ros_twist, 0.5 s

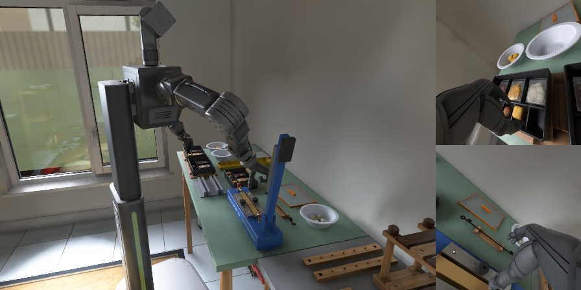R 344 -358 142, 0 0 -100, 94 -34 0, 74, tips 13 -4 105, 20 83 106, 6 83 105, -9 34 55, -18 33 50. L 361 382 61, 0 0 -100, -85 -53 0, 22, tips 13 -16 104, 13 -63 106, 5 -37 61, -8 -34 54, -18 -33 49. Base. Camera -292 -1148 652, 47 83 -32, 87 -50 -2

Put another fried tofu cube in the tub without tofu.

right_twist: {linear: {x: 0.000, y: 0.000, z: 0.000}, angular: {x: 0.00, y: 0.00, z: 0.00}}
right_gripper: {position: 0.074}
right_thumb: {thumb_x: 0.000, thumb_y: 0.000, thumb_z: 0.000}
right_index: {index_x: 0.000, index_y: 0.000, index_z: 0.000}
right_middle: {middle_x: 0.000, middle_y: 0.000, middle_z: 0.000}
right_ring: {ring_x: 0.000, ring_y: 0.000, ring_z: 0.000}
right_little: {little_x: 0.000, little_y: 0.000, little_z: 0.000}
left_twist: {linear: {x: 0.028, y: 0.053, z: 0.049}, angular: {x: 0.00, y: 0.00, z: 0.00}}
left_gripper: {position: 0.022}
left_thumb: {thumb_x: 0.000, thumb_y: 0.000, thumb_z: 0.000}
left_index: {index_x: 0.000, index_y: 0.000, index_z: 0.000}
left_middle: {middle_x: 0.000, middle_y: 0.000, middle_z: 0.000}
left_ring: {ring_x: 0.000, ring_y: 0.000, ring_z: 0.002}
left_little: {little_x: -0.001, little_y: 0.001, little_z: 0.003}
cmd_vel: {linear: {x: 0.000, y: 0.000}, angular: {z: 0.000}}
